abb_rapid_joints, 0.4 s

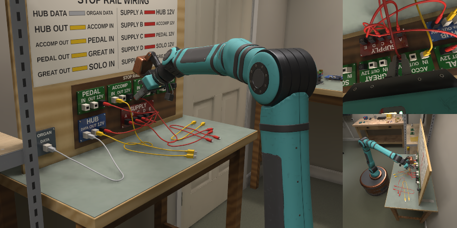R joints 36 5 94 37 41 -50, 760 -400 1039, 77 -7 -64, 9 100 0, 10. Base. Camera -80 788 1374, 49 -83 -27, -86 -51 1
MoveAbsJ [36.0,5.4,93.7,37.0,40.9,-50.4], vmax, fine, tool0;
g_MoveTo 10.1;
Set_base [0.0,0.0,0.0];

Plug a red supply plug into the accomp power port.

MoveAbsJ [35.4,6.7,92.3,36.6,40.8,-49.8], vmax, fine, tool0;
g_MoveTo 0.0;
Set_base [0.1,0.0,0.0];
